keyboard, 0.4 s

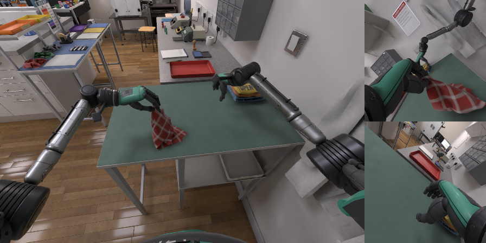R 175 417 585, -3 99 17, -22 -17 96, 59, tips 15 10 124, 21 84 125, 4 84 125, -13 84 121, -28 87 109. L -103 385 432, 63 77 14, -75 64 -16, 0, tips 16 -47 121, 22 -57 125, 4 -54 125, -13 -51 122, -27 -52 109. Base. Head -8 45. Camera 1423, 0 73 69, 100 0 0

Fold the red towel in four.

L> a41 f37 w2 l2
